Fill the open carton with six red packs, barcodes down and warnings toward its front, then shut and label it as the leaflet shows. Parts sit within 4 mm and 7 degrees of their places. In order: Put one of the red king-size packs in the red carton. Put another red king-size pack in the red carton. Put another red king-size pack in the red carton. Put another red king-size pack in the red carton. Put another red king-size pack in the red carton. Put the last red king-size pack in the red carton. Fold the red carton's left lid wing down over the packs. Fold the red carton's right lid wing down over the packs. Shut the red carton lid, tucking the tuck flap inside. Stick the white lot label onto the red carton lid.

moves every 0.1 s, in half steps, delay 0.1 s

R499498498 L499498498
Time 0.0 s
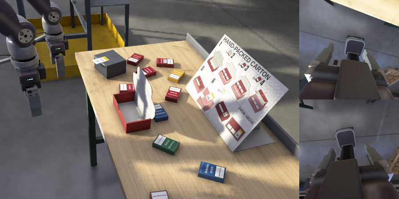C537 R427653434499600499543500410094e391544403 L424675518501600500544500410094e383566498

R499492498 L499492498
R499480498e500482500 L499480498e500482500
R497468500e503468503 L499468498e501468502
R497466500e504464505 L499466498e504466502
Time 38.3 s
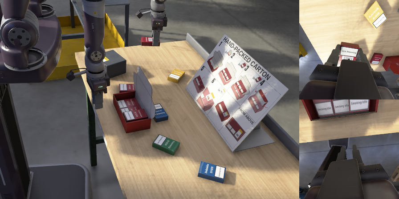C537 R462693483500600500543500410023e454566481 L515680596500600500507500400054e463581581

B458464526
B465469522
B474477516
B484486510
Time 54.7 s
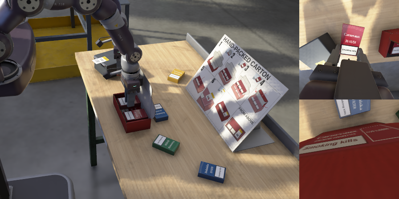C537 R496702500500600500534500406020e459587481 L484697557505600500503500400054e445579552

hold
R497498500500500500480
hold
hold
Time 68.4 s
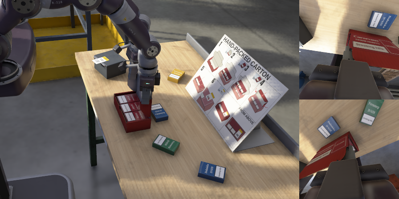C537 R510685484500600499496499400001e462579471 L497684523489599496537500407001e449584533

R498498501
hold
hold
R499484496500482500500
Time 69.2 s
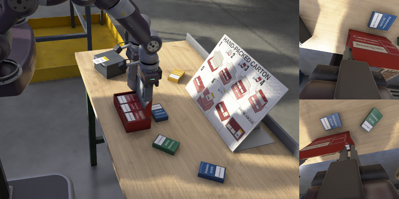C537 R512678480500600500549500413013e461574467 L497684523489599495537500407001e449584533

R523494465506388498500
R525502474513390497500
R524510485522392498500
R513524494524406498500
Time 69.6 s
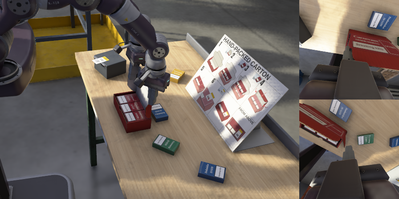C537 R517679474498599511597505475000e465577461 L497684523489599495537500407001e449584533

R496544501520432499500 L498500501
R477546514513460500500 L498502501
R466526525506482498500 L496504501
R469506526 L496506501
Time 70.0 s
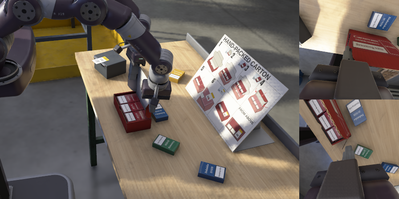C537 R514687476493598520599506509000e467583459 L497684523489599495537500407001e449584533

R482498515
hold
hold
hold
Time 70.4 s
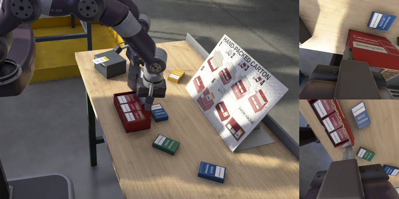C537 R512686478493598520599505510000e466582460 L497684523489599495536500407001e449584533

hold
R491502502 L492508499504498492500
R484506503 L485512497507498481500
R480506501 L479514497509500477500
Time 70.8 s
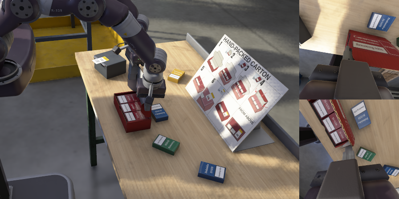C537 R511687478493598520599505510000e466582460 L496684523496600498537499407001e447581532

R483506498 L479514497509500477500
R486508499 L482514497508498478500
R487508497 L485514497507498481500
R490506498 L486514499507500484500
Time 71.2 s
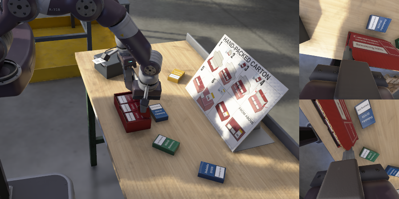C537 R508689477493598520599505510000e465581460 L493686522514599504538499407001e442575528

R492506499 L487512497506500485500
R492504499 L489512499505500488500
R492504499 L489510499502500490500
R492504499e500504500 L489510499504500492500e498502491
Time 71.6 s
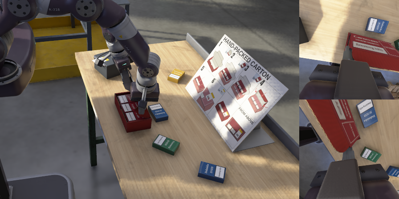C537 R506691477493598520599505510000e465582460 L492688521525596508537498407001e439575526

R493504501e497508500 L490510498504498492500e498502488
R494504499 L490510498504498492500
R493504498 L487510497504500492500
R493504498 L487510497504500492500
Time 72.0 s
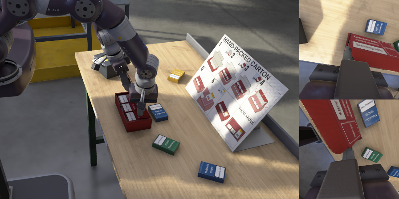C537 R506692477493598520599505509000e464582460 L491689521533594511538498407001e436576525

R492504499 L487510497502500490500
R492506499 L486510499502500490500
R493506501 L486510499504500492500
R493506501 L487512500505500491500
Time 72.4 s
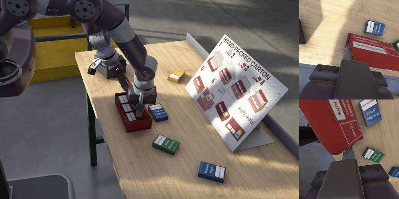C537 R504694476493598520599505509000e464583459 L489690520542589515538497407001e430580524

R493506498 L489512499504500489500
R493508498 L486512499505502488500
R493508495 L487514500508504488500
R495510491 L486516502513508487500
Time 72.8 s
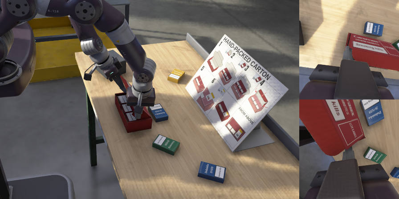C537 R503695475493598520599505509000e464584459 L488692520552584518536498407001e422586524

R497510490 L487516503515510487500
R496508493 L488514502512508490500e490522491
R496506495e502502499 L491512502507502489500e496518493
R497504500e503504500 L493508501e502508493
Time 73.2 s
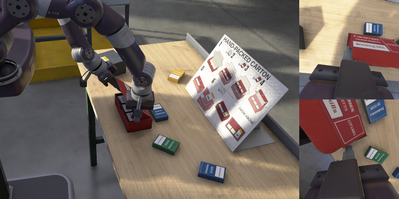C537 R503698474493598520599505509000e465585458 L486695520563575523531503405001e418592522

Re501504502 L494504502500500500500e506500495
Le509496498
hold
R497498500
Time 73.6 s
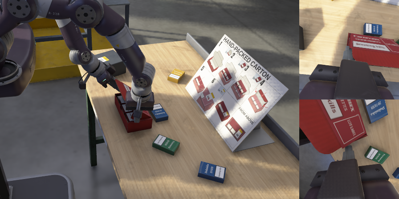C537 R503698474493598520599505509000e465586458 L486695520563575523531503405001e418592522

hold
R501494502
R519468510
R537440519497496500500
R536438522484480493500
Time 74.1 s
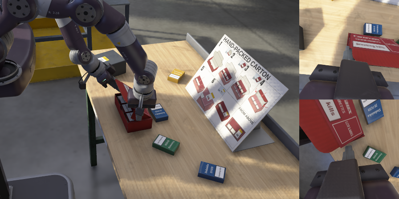C537 R508690476493598518599505512000e465583459 L486695519563575523531503405001e418592522

R526452528472464485500
R502472553473466486500
R477492576482476491500
R461514572
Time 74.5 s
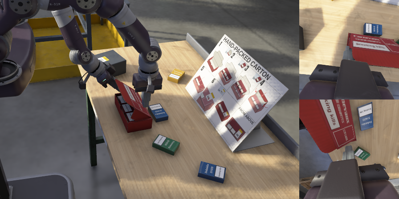C537 R509686485499600501595500531000e461579470 L486695520563575523531503405001e418592522

R454526551
R466520525500500500500 L496504501
L496504501500500503512
R497500500
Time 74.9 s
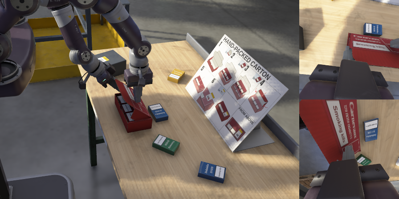C537 R502689492500600500594500533000e459579475 L486695520562575523531503405013e418592522

hold
hold
R497500500
hold
L496494498
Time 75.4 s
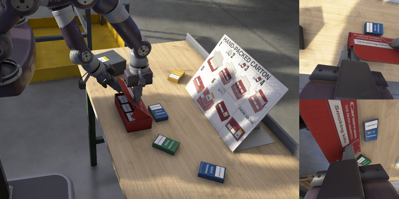C537 R503689492500600500594500533000e459579475 L486696520562575522531503405013e419592522

L478472492496496498500
L460452486495494497500
L460456492496496498500
L469474510
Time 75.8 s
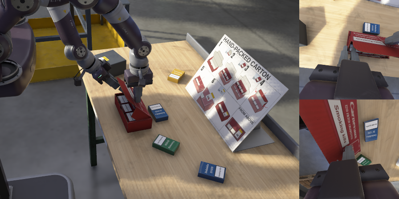C537 R502690492500600500594500533000e459580475 L480688518562575522533500406013e413586522

L479484546508504506500
R498502501 L487484578517512512500
R490512498 L497480581527522520500
R481522495 L503476570536532527500
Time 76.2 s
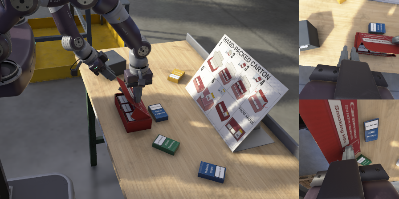C537 R502691492500600500594500533000e459580475 L478685530558578524524512404013e412580528

R479528494 L509476555537538532500
R482528494 L512478542534542532500
R485530494 L513478528528542531500
R489530496 L514478517526542531500
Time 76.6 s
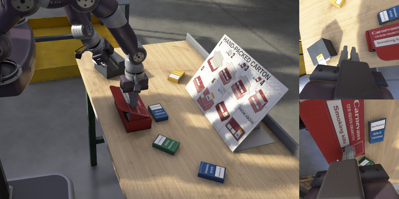C537 R498697491500600500595500533000e460583476 L480680540548583528489537408013e420571532

R492530496 L515480503521542529500
R496522498 L516482492518540524500
R514474504 L519482482514540523500
R537424513503500500500 L518484475511540522500
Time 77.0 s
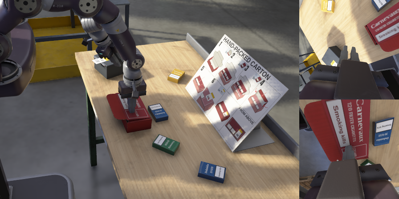C537 R499699491500600500595500533000e460585476 L484676539540588526456543421013e428565531

R561424527512500505500 L519484469508538519500
R579462539523498512500 L520484465507536515500
R577514545539498519500 L523484462506536513500
R564550543549500522500 L524486460505536512540
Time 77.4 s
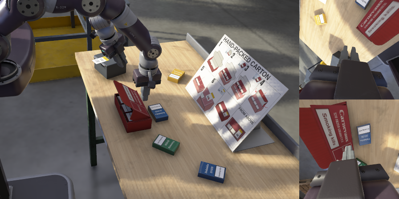C537 R513691498491598516594503533000e467590473 L488673532535591521431540439013e433562528

R537542526536500515500 L524486457503534510540
L521484457502534509540
L518482456502534509540
L517484458501534507530
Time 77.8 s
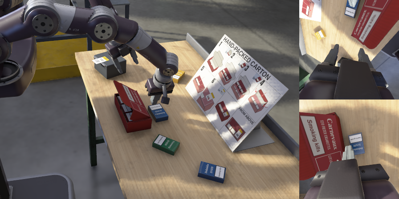C537 R518697501485594531594504534000e472601470 L494670522532593515416536459092e435561525

R498498501 L511490473501522504500
L507496489500510500500
hold
hold
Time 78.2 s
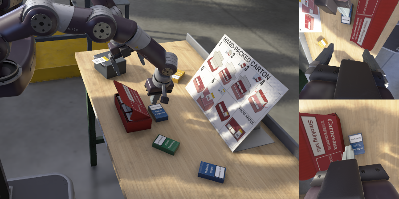C537 R519697501485594531594504534000e472602470 L496669518532594511411534469094e435561524

hold
R496498501
hold
hold
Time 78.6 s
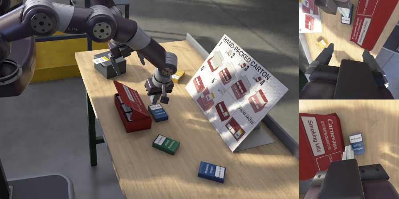C537 R518697501485594531594504534000e472602470 L496669518532594511412534468094e435561524

hold
R496498501
hold
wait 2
R487522506
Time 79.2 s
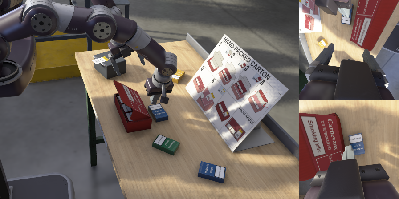C537 R518697501485594531594504534000e472602470 L496669518532594511412534468094e435561524

R479544512
R476550512500502500500
R479540509
R479526507
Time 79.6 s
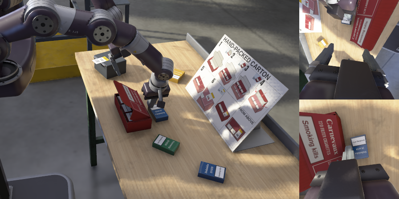C537 R515706503485594531594504533000e471607471 L496669518532594511412534468094e435561524

R481514503
R483504498
R485500497
R490500498
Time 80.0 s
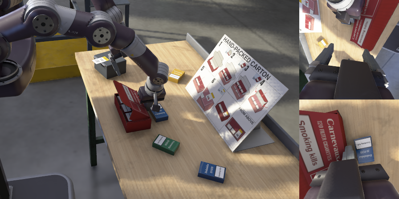C537 R511709504486594531594503533000e471606472 L496669518532594511412534468094e435561524

hold
hold
hold
L492534481500506500500
R496498501 L484570462500512500500
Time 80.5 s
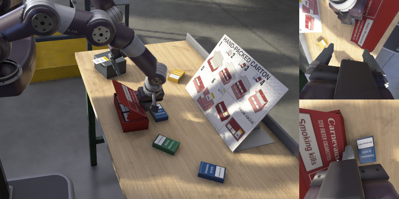C537 R511709503485594531594504533000e471606472 L496670518533594511412535469094e436563523

L469588453500510500500
R497498500 L460584458
L460576471e511552470
L469566484e512546477
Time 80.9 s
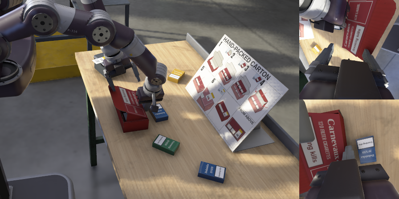C537 R511709503485594531594504533000e471606472 L490688509533594510410534474094e439575516

Re506498501 L481552495e509528490
L490540500
L501530502500500497500
L505528503
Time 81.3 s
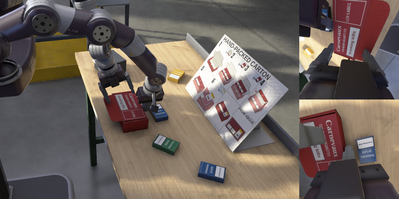C537 R511709503485594531594504533000e471605472 L487698508533594510410534473094e441582514

L509524505501502494500
L512526505501502494500
L511524504502500493500
L508522504504500492500
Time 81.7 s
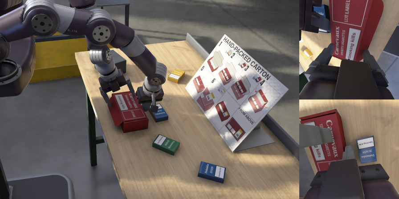C537 R511709503485594531594504533000e471605472 L489703509535593510411537474094e442587514

L501516502506500482500
L500512500507500474500
L506504501505500481500
L514500504502500493500
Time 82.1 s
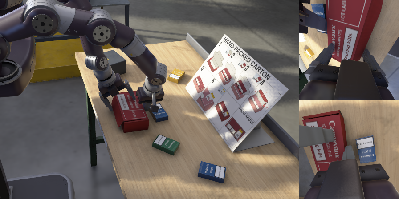C537 R511708503486594531594503533000e471605472 L489707508545588513415547476094e438593513

L516490507498500510500
L515484506494500521500
L513484503492498522500
L513486503494498518500
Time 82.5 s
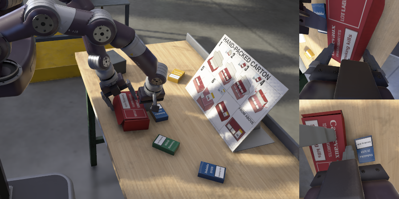C537 R512708504487594531595502532000e471605472 L491705509536593511411538475094e444588514

L510488502494498515500
L508486501493498514500
L503482500493498511500
L499476498495498507490
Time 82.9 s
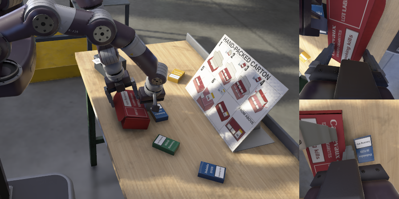C537 R512708503487594531595502532000e471605472 L492703510525597508407526474094e447586516

L499468498501496494500
L500468497503498485485
L503474497505498478500
L510480497505498472500
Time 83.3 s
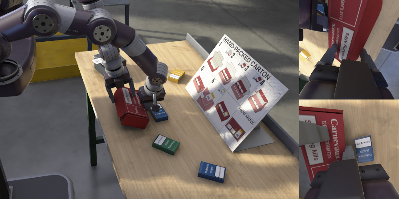C537 R512708503487594531595502532000e471605472 L489698510527596509408529475075e444581515

L513486497504498471488
L516490497504498473500
L520492499502498480489
L518496500497498497500
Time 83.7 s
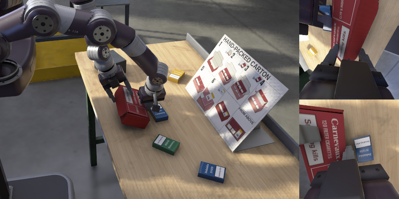C537 R513708503488594531595502532000e471605472 L489698509541590512413543476061e440582513

L518500500495496509490
L517502499496496511500
L514504498496496508490
L510508500495498509500
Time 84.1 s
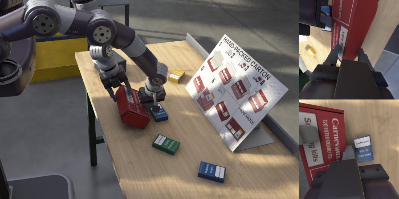C537 R513709503488594531595501532000e471606472 L490697509534593511410536475060e443580514

L506510498492498512500
L502512499492496515500
L499516498491496518500
L495520497489498522500
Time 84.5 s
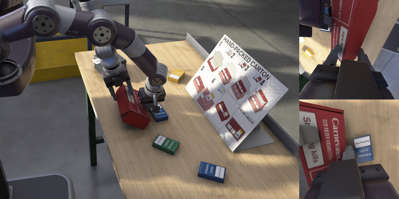C537 R513710503489595530595501532000e471606472 L490696509526596509407527475060e444580516

L490524498488496526504
L489528499487498534504
L492530499485498541490
L493534501483496545490
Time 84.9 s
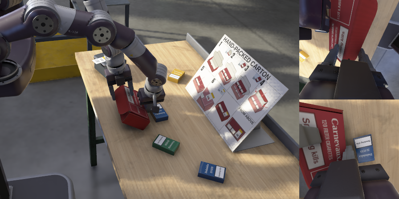C537 R513710503489595530595501532000e471607472 L489696508514599506404515475065e446581518

R500498503500500500500 L500500503500500500500
hold
hold
R494496499
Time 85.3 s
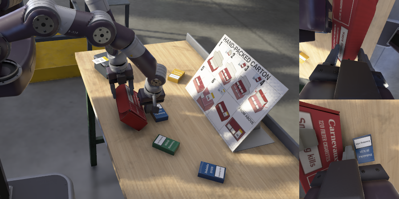C537 R513710503489595530595501532000e471606472 L490695508514599506404515476060e445580518

hold
L493506504
hold
L494504502
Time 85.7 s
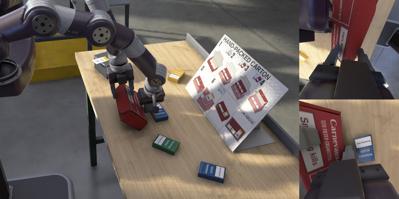C537 R513710503489595530595501532000e471606472 L490695508512599506404513475060e446580518

L493502501
L493500501
L493498501
L493500501498498501500
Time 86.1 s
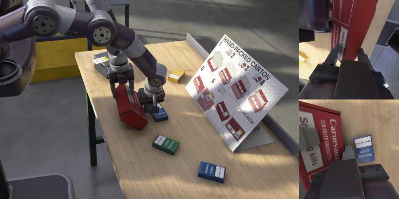C537 R513710503489595530595501532000e471606472 L490695508512599506404513475060e446580518

L491502502501500494500
L490504500502500490500
L490504500502500490500
L491504502502500490500
